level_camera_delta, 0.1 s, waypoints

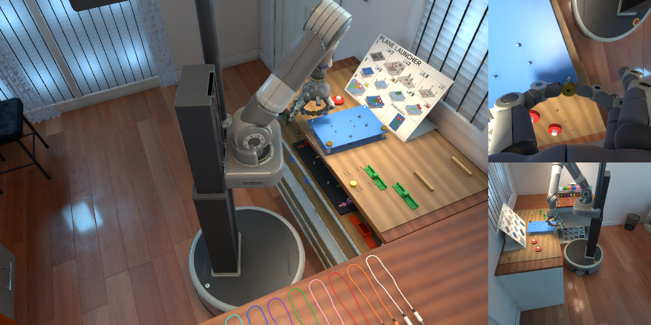R 244 1058 1176, 0 100 0, -100 0 8, 21, tips 0 -25 157, 30 96 176, 0 19 159, -30 95 176. Base. Camera 1955, -4 76 65, 100 5 0

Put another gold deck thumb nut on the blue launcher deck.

R500512500499501500486t500504498i500500500m500493497r500501501 B500500500
